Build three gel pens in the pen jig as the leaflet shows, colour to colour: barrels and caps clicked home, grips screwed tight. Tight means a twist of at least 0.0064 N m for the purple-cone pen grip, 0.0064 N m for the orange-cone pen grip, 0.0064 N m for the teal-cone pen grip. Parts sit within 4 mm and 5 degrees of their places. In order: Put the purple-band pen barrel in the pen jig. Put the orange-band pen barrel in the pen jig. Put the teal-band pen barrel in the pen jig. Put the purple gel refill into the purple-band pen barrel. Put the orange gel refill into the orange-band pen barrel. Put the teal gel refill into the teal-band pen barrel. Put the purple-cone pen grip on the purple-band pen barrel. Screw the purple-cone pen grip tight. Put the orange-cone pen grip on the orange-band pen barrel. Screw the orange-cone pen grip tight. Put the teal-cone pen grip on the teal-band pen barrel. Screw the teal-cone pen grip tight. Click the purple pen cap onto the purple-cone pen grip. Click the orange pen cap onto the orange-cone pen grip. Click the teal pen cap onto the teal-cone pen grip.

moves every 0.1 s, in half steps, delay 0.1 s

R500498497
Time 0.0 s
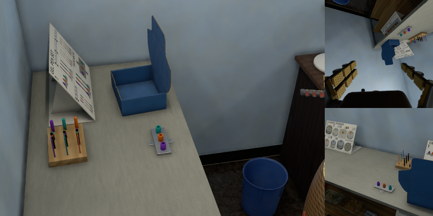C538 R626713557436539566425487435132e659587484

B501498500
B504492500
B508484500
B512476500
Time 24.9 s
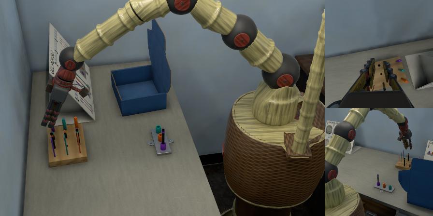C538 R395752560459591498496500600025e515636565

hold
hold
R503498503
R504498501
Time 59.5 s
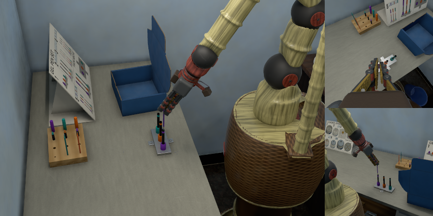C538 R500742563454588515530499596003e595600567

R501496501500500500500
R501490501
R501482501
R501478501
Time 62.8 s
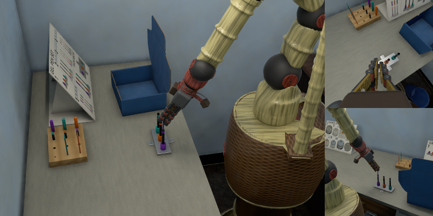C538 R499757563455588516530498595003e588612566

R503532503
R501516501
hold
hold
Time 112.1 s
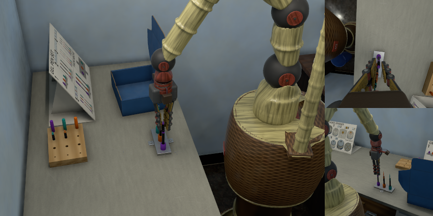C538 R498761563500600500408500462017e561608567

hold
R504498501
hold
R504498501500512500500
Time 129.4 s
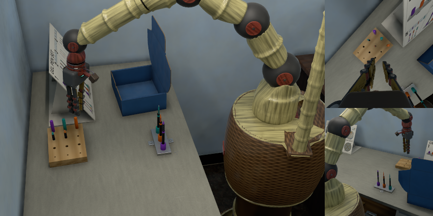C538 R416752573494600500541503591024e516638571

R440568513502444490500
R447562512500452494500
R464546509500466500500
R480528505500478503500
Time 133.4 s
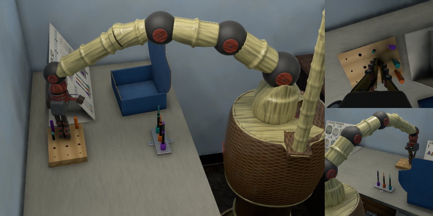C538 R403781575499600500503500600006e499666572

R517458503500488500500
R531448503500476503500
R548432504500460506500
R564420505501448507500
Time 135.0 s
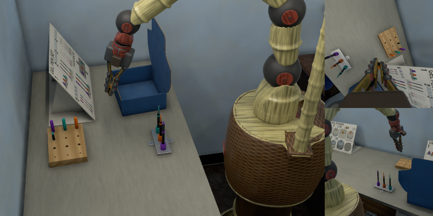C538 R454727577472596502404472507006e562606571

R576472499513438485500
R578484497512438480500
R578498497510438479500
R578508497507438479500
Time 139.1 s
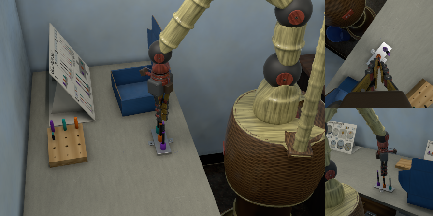C538 R496761575500600500424500434006e561610572

R501496504500620500500
R501496504501620499500
R503496503501620499500
R503496503500622500500
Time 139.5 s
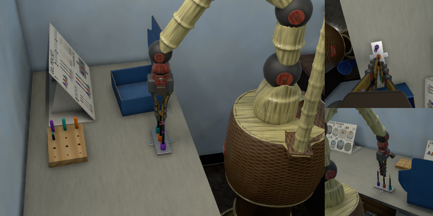C538 R496761576500600500401500514006e561610572

R504496501500622500500
R504496501499620499500
R503496503499620499500
R503496503500622497500
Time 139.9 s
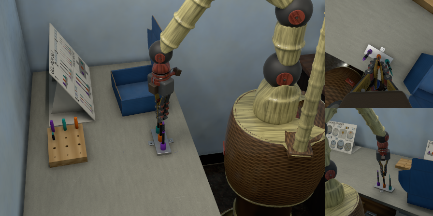C538 R496761576499600499447500585006e561610572

R504496501501622499500
R503496500500620500500
R503496500500620500500
R503496500499622499500
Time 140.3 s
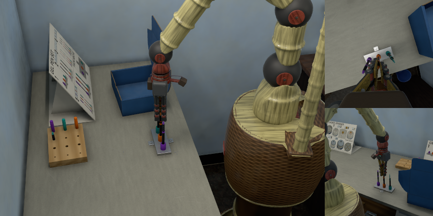C538 R496761576499600500531500595006e561610572

R503496500499622499500
R503496500500620500500
R503496500500620500500
R503496500500622500500
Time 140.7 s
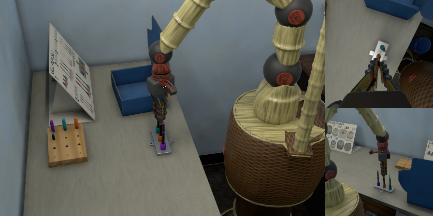C538 R496761576500600500593500538006e561610572

R503496500499622501500
R503496500499620501500
R501496501499620499500
R500496500499622499500e486500503
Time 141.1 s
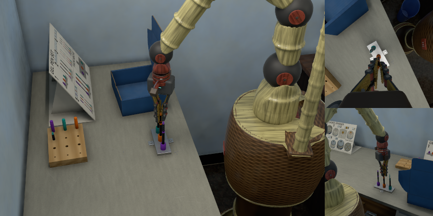C538 R496761576499600500588500453006e561610572

R500496500500618500500
R501496501500596500500
R503496500500570500500
R503496500500538500500
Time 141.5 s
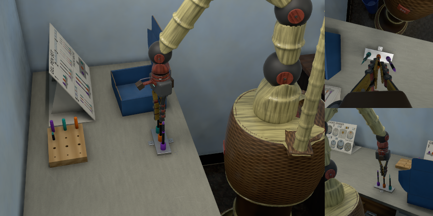C538 R496761575500600500532499405006e560610572

R503496500500514500500
hold
hold
R501496501499500501511
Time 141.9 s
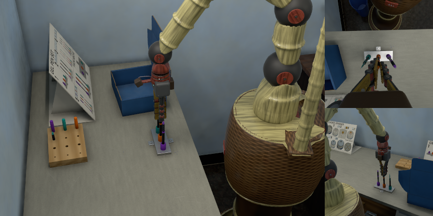C538 R496761575500600500521500402006e560610572

hold
hold
hold
hold
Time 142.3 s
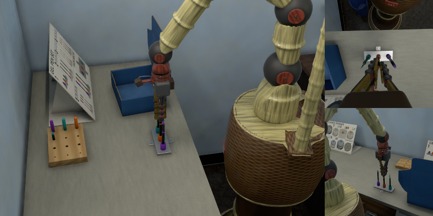C538 R496761575500600499521499402009e560610572

hold
R503498503
hold
R504498501500496500500
R503496500500476500500
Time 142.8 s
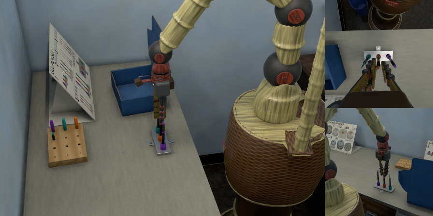C538 R496761575500600499521499402017e560610572

R501496501500450500500
R501496501501418501500
R503496503500394500500
R504496501500382500500
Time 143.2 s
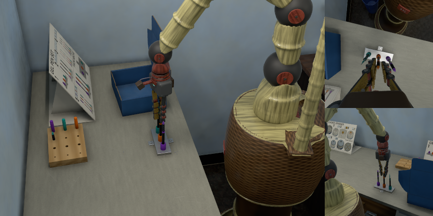C538 R496761575500600500561500421017e560610572

R503496503499380501500
R504498501499378501500
R503498503500378500500
R503498503500380500500
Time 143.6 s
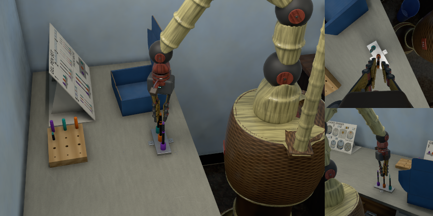C538 R496761576500600500600500495017e561610572

R500496503500380500500
R501496501499380501500
R501496501499380501500
R503498503500380500500
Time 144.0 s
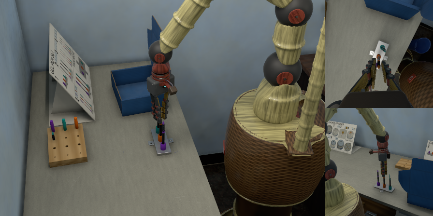C538 R496761576500600499569501573017e561610572

R500498503500378500500
R501498501500378500500
R501498501500380500500
R501496501499380501500
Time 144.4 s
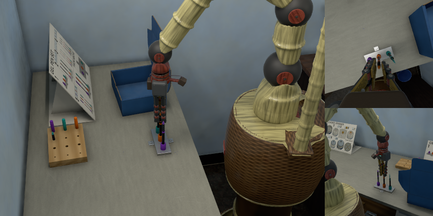C538 R496761576500600500488500599017e560610572

R501496501499380501500
R501496501501380501500
R503498500501380501500
R503498500500378500500
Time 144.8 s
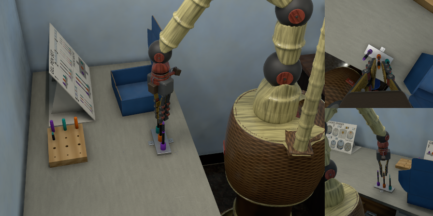C538 R496761576500600500417500556017e561610572

R503498500500382500500
R501496501499404501500
R501496501499430501490
R501496501500462500500
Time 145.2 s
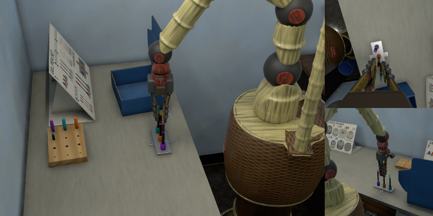C538 R496761576500600499401500483017e561610572

R503498500500486500500
hold
hold
hold
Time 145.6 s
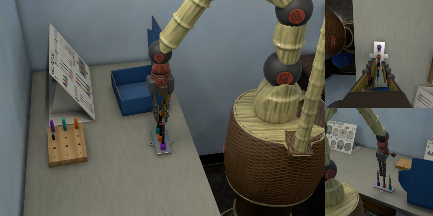C538 R496761575500600500404500472012e561610572

hold
hold
R503496503500504500500
R503498503500524500500
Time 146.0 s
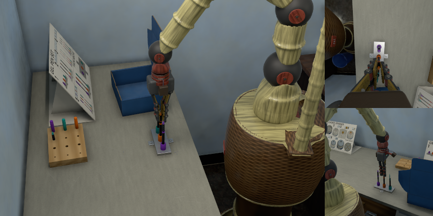C538 R496761575500600499404500473008e561610572

R503498503500550500500
R503500503500582500500
R503500503500606500500
R503500503501618499500
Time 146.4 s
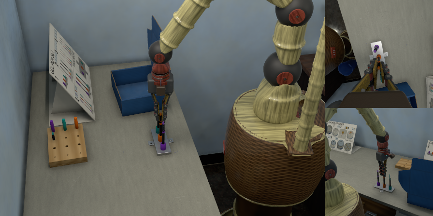C538 R496761576499600499401499516008e561610572

R503500503500620497500
R503500503499620499500
R504500501500620500500
R504500501500622500500
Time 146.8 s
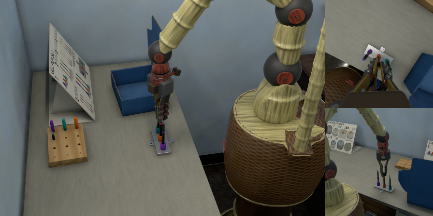C538 R496761576500600499448500585008e560610572

R504500501500622500500
R504500501500620500500
R504500501499620499500
R503500500499620499500
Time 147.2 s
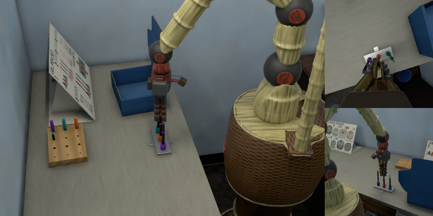C538 R496761576499600500531500595008e561610572

R503500500500620500500
R504500499500620500500
R504500499500622500500
R503500500500622500500
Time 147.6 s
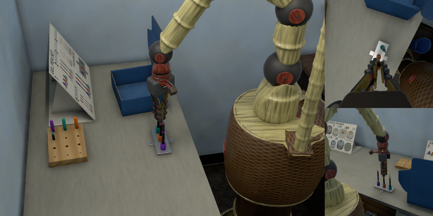C538 R496761576499600500593501537008e561610572

R503500500500620500500
R503500500499620499500
R503500500499620499500
R500500500500622500500
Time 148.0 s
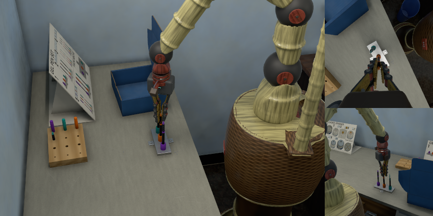C538 R496761576500600499588500453008e560610572

R500500500500618500500
R503500500500596500500
R501500501500570500500
R501500501500538500500
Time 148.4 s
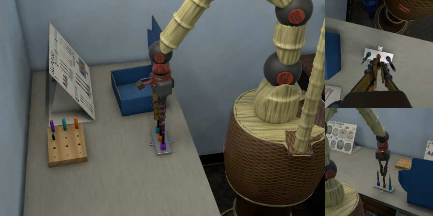C538 R496761575500600499532500405008e560610572

R501500501500514500500
hold
hold
R503500500500498500509
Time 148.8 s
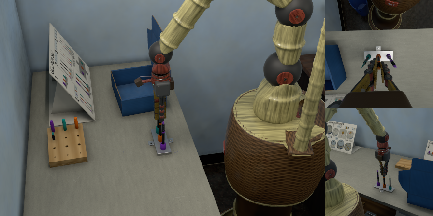C538 R496762575500600500521500402008e560610572

hold
hold
hold
hold
hold
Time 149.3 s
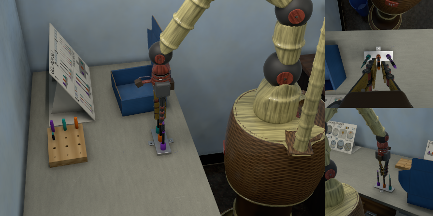C538 R496762575500600500521500402017e560610572

R503496503500496500500
R503494503500476500500
R501494501500450500500
R501494501500418500500
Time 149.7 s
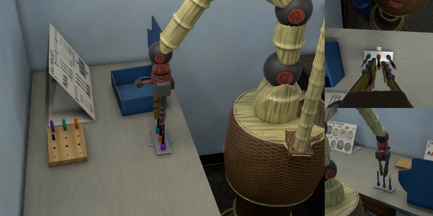C538 R496761575500600500538500408017e560610572

R501496501499394501500
R503496503499382501500
R504498501500380500500
R503498503500380500500
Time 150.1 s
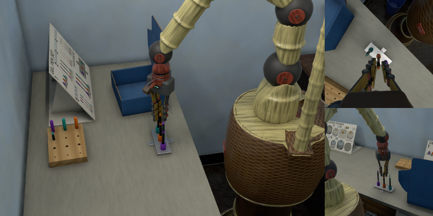C538 R496761576500600500593500463017e561610572

R503498503500380500500
R503496503499378501500
R503496503499378501500
R501498501500380500500
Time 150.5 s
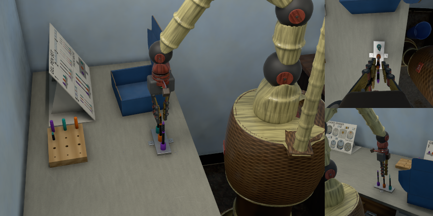C538 R496761576500600499588501548017e561610572

R501498501500380500500
R501498501500380500500
R500496503499380501500
R501496501499378501500
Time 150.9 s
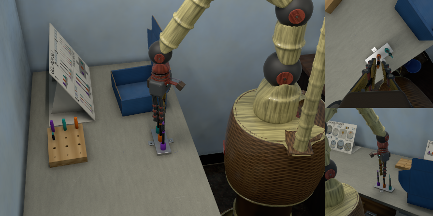C538 R496761576500600499521501598017e561610572

R501496501500378500500
R501498501501380501500
R501498501501380501500
R501498501500380500500
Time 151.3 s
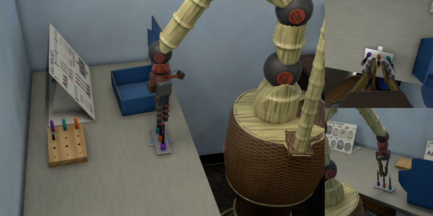C538 R496761576500600500439500579017e561610572

R501496501500380500500
R501496501499380501500
R503498500499384501500
R503498500500404500500
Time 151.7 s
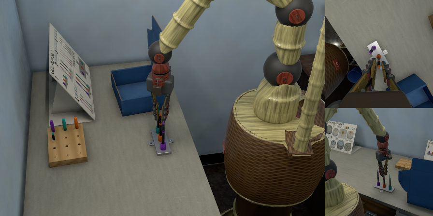C538 R496761576500600499400500506017e561610572

R501498501500428500490
R500496500500460500500
hold
hold
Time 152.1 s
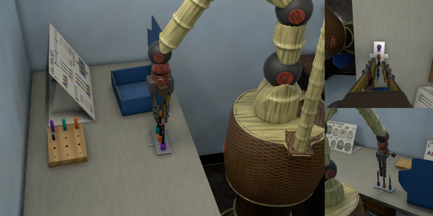C538 R496761575500600500404500472013e560610572

hold
hold
R503498503499504501500
R503498503500524500500
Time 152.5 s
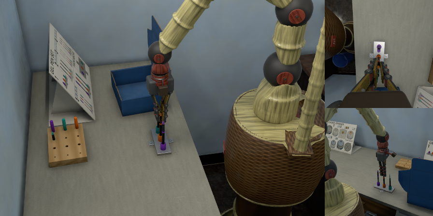C538 R496761575500600500404500473007e560610572

R503498503500550500500
R501500501500582500500
R503500503500606500500
R503500503500618500500
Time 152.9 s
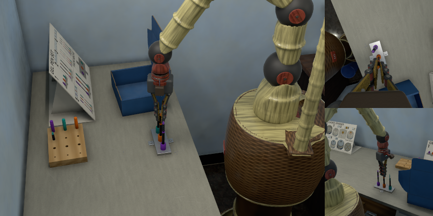C538 R496761576500600500403500526007e560610572

R504500501500620500500
R504500501500620500500
R504500501499620499500
R504500501499622499500
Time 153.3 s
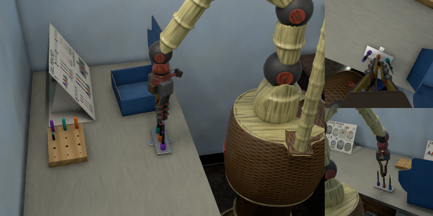C538 R496761576499600500457500590007e561610572

R504500501500622500500
R504500501500620500500
R503500500500620500500
R503500500499622499500
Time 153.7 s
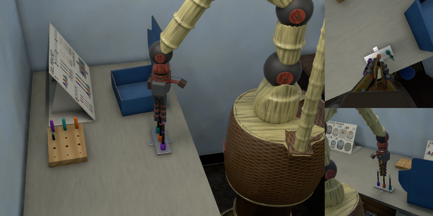C538 R496762576499600500542500591007e561610572

R503500500499622499500
R503500500500620500500
R503500500500620500500
R503500500500620500500
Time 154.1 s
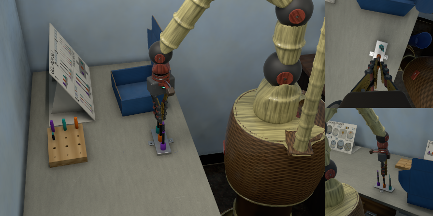C538 R496762576499600500596501527007e561610572

R503500500500620500500
R503500500500620500500
R503500500500622500500
R503500500499622499500
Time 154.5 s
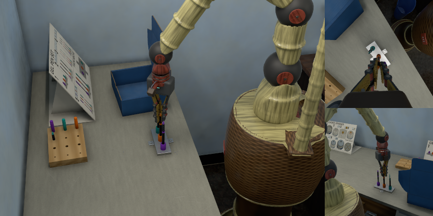C538 R496762575499600500583500444007e560610572

R501500501499616499500
R501500501500596500500
R504500501500570500500
R504500501500538500500
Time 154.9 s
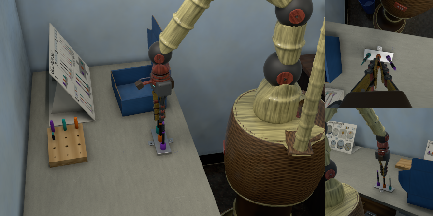C538 R496762575500600500527500404007e560610572

R504500501500514500500
hold
hold
R501500501500498500510
hold
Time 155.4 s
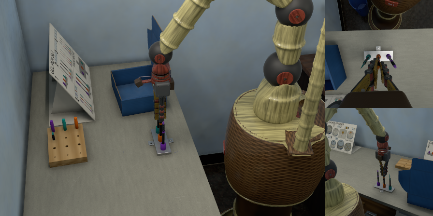C538 R496762575500600500521500402007e560610572

hold
hold
hold
hold
